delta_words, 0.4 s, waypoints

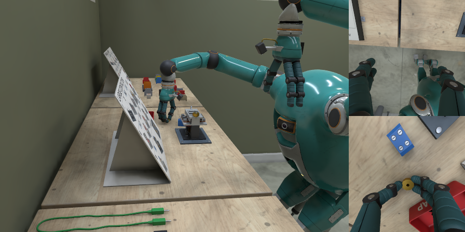R -20 425 1227, 1 100 1, -58 1 -82, 18, tips 0 -18 145, 12 17 147, -12 18 147. L 284 169 715, 0 100 0, -15 0 99, 126, tips 0 75 145, 12 -74 147, -12 -74 147. Base. Camera 443, 1 32 95, 100 -3 0

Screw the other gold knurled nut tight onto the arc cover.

R up 9 close 17t500517493i500487495m500487496 L up 1 tipaway 0 B500500500
